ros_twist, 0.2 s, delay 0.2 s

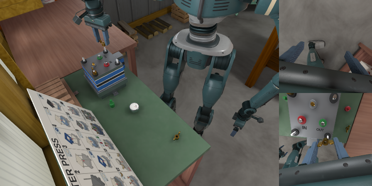R 305 -377 1070, 0 0 -100, -11 -99 0, 43. L 97 327 495, -1 -1 -100, 99 -17 0, 110. Camera 853 134 1533, -55 -35 -75, -46 88 -7

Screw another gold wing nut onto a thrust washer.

right_twist: {linear: {x: -0.005, y: -0.003, z: -0.008}, angular: {x: 0.00, y: 0.00, z: -0.03}}
right_gripper: {position: 0.033}
left_twist: {linear: {x: 0.000, y: 0.000, z: 0.000}, angular: {x: 0.00, y: 0.00, z: 0.00}}
left_gripper: {position: 0.110}
